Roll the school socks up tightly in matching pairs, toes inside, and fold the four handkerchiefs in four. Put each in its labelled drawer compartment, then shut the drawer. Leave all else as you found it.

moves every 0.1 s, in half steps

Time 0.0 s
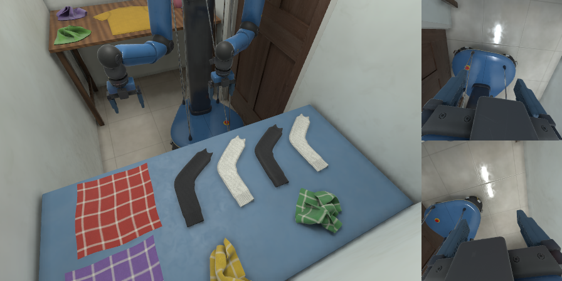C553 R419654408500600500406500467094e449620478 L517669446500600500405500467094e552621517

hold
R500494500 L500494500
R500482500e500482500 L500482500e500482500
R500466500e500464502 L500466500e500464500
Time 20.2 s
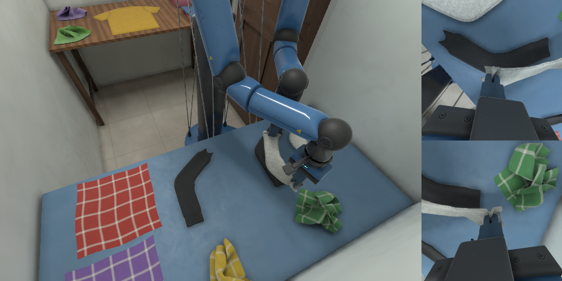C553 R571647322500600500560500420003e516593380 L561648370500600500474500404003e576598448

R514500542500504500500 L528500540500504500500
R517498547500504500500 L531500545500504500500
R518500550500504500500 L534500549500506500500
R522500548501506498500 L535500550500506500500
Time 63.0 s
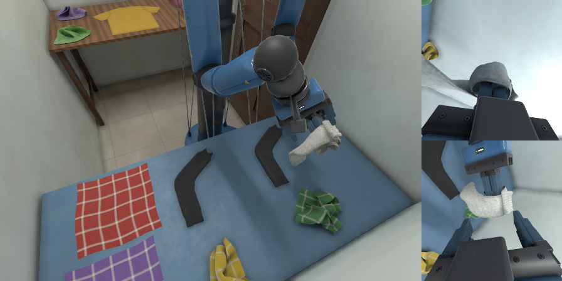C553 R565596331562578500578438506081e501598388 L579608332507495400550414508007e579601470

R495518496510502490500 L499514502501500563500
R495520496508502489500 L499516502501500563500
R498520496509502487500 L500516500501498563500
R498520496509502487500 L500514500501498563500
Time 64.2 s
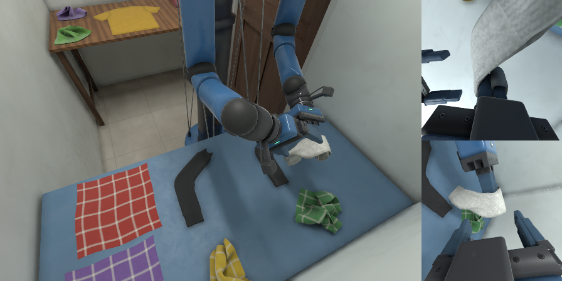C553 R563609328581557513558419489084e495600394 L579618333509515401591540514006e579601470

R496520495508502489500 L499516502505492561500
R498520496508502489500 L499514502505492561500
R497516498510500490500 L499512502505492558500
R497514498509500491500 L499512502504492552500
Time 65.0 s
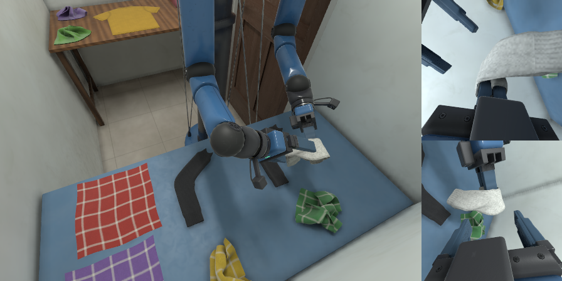C553 R562615327587546517548415481084e494600394 L579623333505525403551583524006e579601470

hold
hold
hold
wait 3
R495500496499502502500 L497498500501500496500
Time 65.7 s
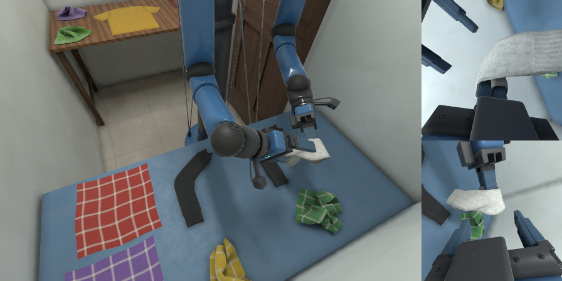C553 R562615327587546517548415481084e494600394 L579623333505525403551582524006e579601470

R486500492 L494498498500502490500
R479502487498504503500 L489498495500504480500
R473504483496506505496 L486498492500506470500
R467506481495506506500 L480498490499508464500
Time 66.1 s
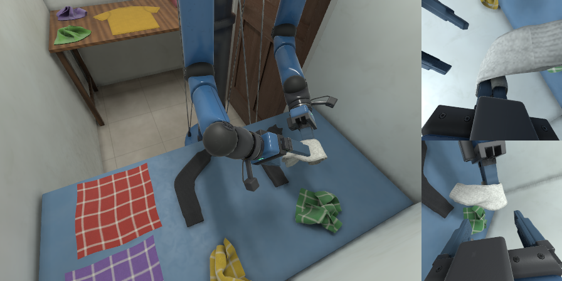C553 R557616324586549512550416481084e494600394 L576622332506524403566572521006e579601468

R465506480494506508494 L478498489497508460500
R464504479494508508500 L478498489498508459500
R462504477495508506500 L478498489498508459500
R464506479495506506500 L478496489498508459500
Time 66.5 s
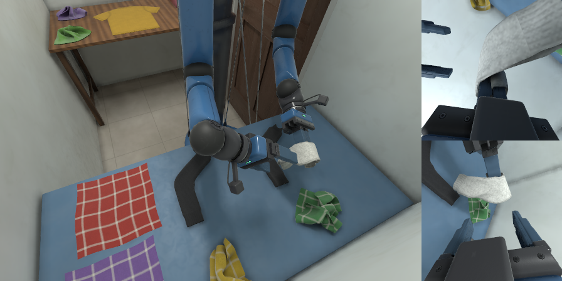C553 R549617319584554506554418481078e493600394 L571622329506519402586548515006e579601466

R465506477496506509496 L475496490498508459500
R465506477496508509500 L477498491496508458500
R463504476495508506500 L478496489496508458500
R464504479495506506500 L477496488498508459500
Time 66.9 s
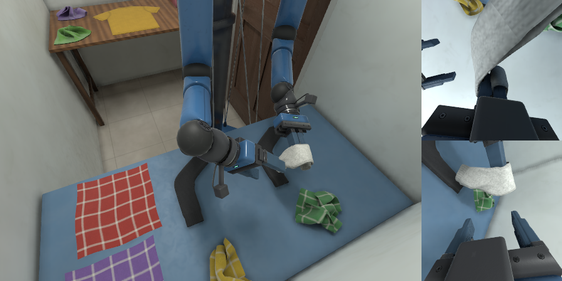C553 R541618314581559499557420481074e492600393 L566621327506514401598518509006e578601463

R464506479494506508495 L477496488497508460500
R462506477494508508500 L478498489495508459500
R462504477495508506500 L478498489496510458500
R464504479495506506500 L477498491496510458500
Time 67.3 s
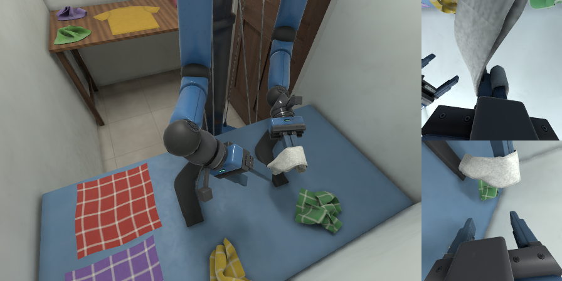C553 R533619309578562493560423481069e491599391 L561620325504510401599490503006e577600460

R465506477494506508496 L477496491495508459500
R464506479494508508500 L477496488495508459500
R464504479497508508500 L477496488495508459500
R462504477497508508500 L477496491495508459500
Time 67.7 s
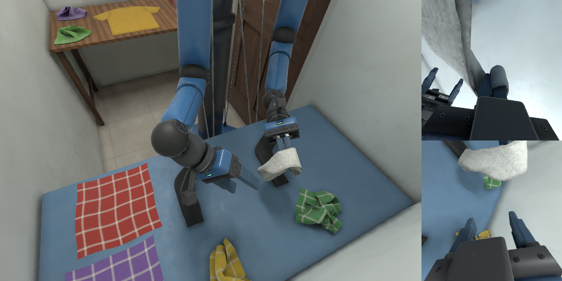C553 R524621304573567486564426480065e490599390 L556620322500505400589455498006e576600456

R462504477494506508496 L478498489494508461500
R467504481494506508500 L478498489494508464500
R471504482495506506500 L481498491495506469500
R478502486496504505500 L489498495496504478500
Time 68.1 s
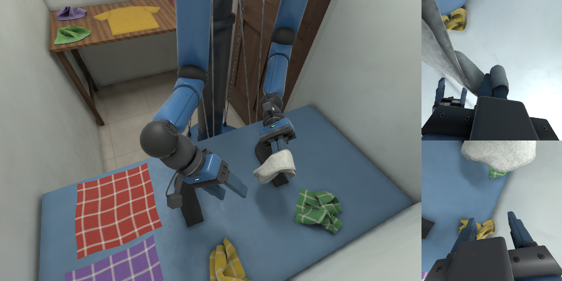C553 R517622300569570481567429480061e489599388 L551619320495501400575434496006e575599453

R483502490498504503500 L494498498498502486500
hold
R498500499 L498498499
hold
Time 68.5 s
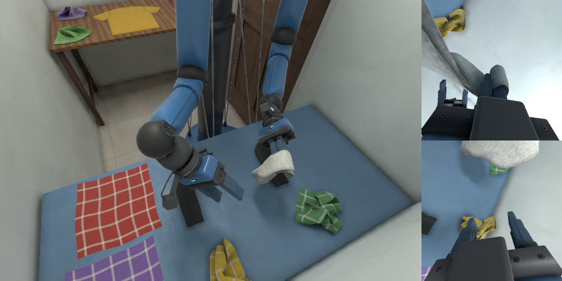C553 R515622299568570479567429479061e488599388 L551619320495501400572431496006e575599453

hold
hold
hold
hold
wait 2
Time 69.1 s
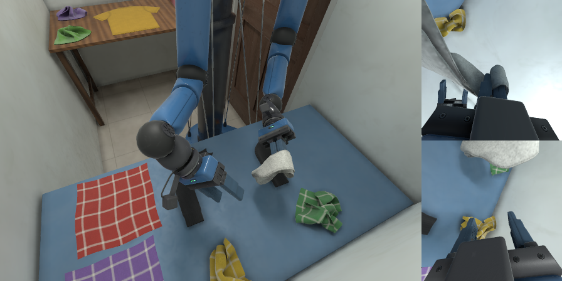C553 R515622299568571479567429479061e488599388 L551619319495501400572431496006e575599453

hold
hold
hold
R502500497500500503500 L500504503501502498500
R505500494502502504497 L498508503
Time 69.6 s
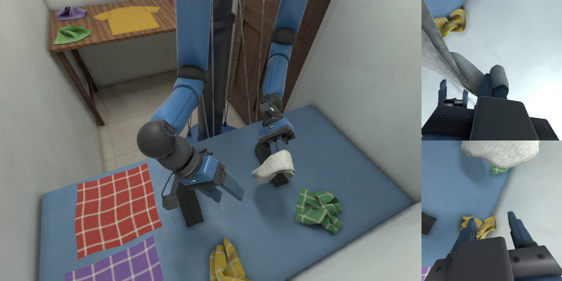C553 R515622298567571479568430479061e488599387 L550620320494501400572431495006e575599453

R509500491502502507500 L495514506502502497500
R510500493501502508500 L491522509504502495500
R511500491503502510500 L489528512505502494500
R513502489503504510496 L485532514506502495500
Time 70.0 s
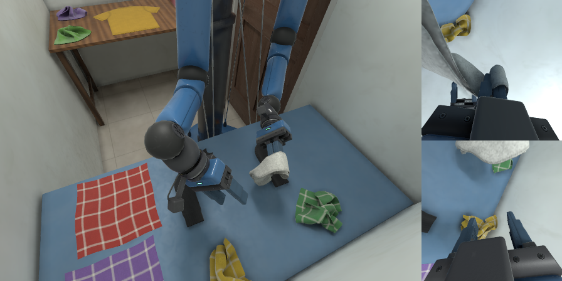C553 R517622296562575480572434477058e489598385 L549624321493504400569428492006e575599454

R513502492503504510500 L482534514506504495500
R514500495503502512500 L481532516505506494500
R515500496503502512500 L480530517505506494500
R516502499505504511496 L477532518506506492500
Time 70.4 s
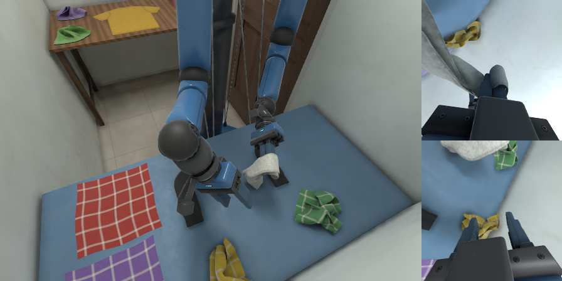C553 R520623295556580480576441474054e491598383 L545630324490507401566426488006e575599454

R513502502505504511500 L475532517506506492500
R512500504503504510500 L475528517505506494500
R512500507503502510500 L477526515505506494500
R511502508505500511500 L480520510504504495500
